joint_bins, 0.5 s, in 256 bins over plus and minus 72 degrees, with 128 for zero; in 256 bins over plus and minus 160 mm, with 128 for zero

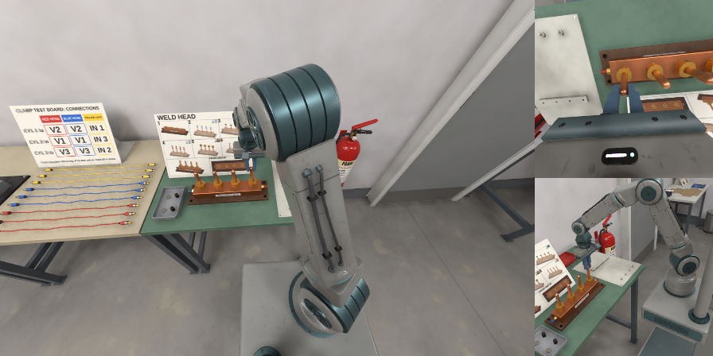R joints -41 23 -22 105 10 54 13, 500 191 156, 0 0 -100, -2 100 0, 15. Torso joints 496. Base. Head -2 50. Camera 1 147 678, 65 -3 -76, -4 -100 0

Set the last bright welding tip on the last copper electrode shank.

129 130 129 129 129 125 127 0 128 128 128 128 128 128
